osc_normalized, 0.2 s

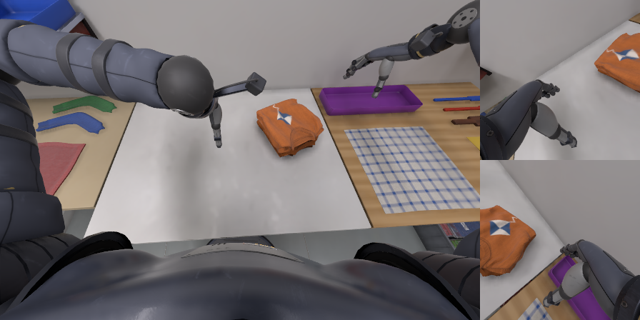R 622 -382 213, -2 5 -100, 87 50 0, 96, tips 15 -12 123, 21 104 125, 4 106 125, -13 107 122, -28 105 102. L 418 79 213, 1 -6 -100, -98 -21 0, 96, tips 15 12 123, 21 -106 124, 4 -106 125, -12 -107 122, -28 -104 102. Camera 117 2 544, 51 2 -86, 4 -100 0

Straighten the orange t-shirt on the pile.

done
